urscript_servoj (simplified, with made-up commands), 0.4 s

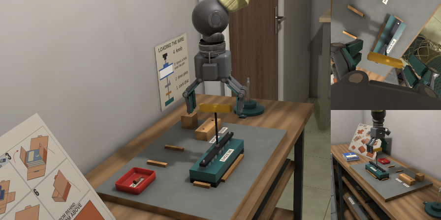R joints 161 7 30 117 -19 -51 118, 582 -18 183, 0 0 -100, -98 -20 0, 110. Torso joints 519. Base. Camera 191 883 568, 48 -80 -36, -87 -48 -10
servoj([2.8088, 0.1156, 0.5303, 2.0357, -0.3366, -0.8944, 2.0662])
rq_move(6)
set_torso([0.519])
set_base([0.000, 0.000, 0.0000])

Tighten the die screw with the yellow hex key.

servoj([2.7151, 0.2529, 0.6635, 2.0371, -0.5506, -0.9711, 1.5949])
set_base([0.000, 0.000, -0.0003])
